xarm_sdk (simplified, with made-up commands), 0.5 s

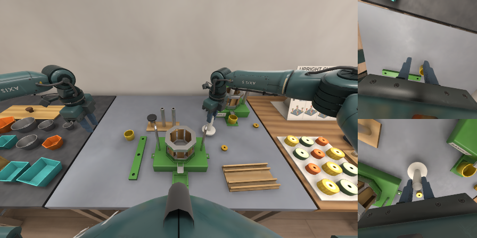R 566 -158 107, 0 0 -100, 63 -78 0, 23. L 476 354 151, 0 0 -100, 100 -1 0, 31. Base. Head 0 43. Camera 113 0 527, 73 0 -68, 0 -100 0
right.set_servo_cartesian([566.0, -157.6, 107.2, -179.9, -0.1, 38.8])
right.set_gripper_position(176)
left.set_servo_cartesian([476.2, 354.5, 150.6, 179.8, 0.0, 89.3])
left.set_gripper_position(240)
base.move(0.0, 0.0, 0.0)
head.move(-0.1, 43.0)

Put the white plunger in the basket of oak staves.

right.set_servo_cartesian([520.0, -108.0, 227.0, -179.7, 0.1, 40.8])
right.set_gripper_position(0)
left.set_servo_cartesian([476.0, 354.6, 150.8, 179.8, 0.1, 89.3])
